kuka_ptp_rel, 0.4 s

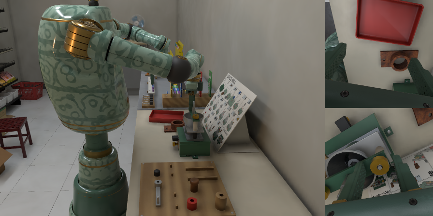R joints 74 1 -87 78 105 -107 125, 429 53 1006, 0 0 -100, 26 97 0, 44. L joints 63 79 -76 132 105 -99 -21, 308 333 1040, 0 0 -100, 97 -26 0, 98. Torso joints 452. Base. Camera 242 -1132 1431, 4 94 -34, 100 -4 0

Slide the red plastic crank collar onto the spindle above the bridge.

R: PTP_REL {A1 0.70, A2 0.82, A3 -0.11, A4 1.89, A5 0.98, A6 -0.57, A7 1.31}
